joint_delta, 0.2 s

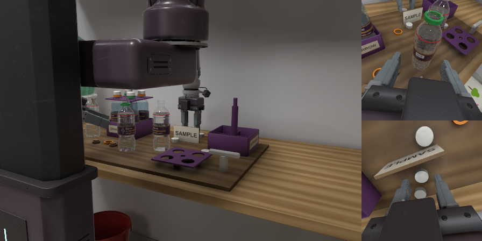R joints -23 76 17 39 -1 47 -146, 565 19 57, 0 -1 -100, 18 98 -1, 49. L joints 71 49 62 98 -101 -56 -31, 268 193 120, 63 -65 -42, -72 -69 0, 80. Torso joints 810. Base. Camera -447 -482 315, 86 47 -20, 48 -88 0

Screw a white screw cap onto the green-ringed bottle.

R500542488472500494502500 L501501501499499501499500 B500500500
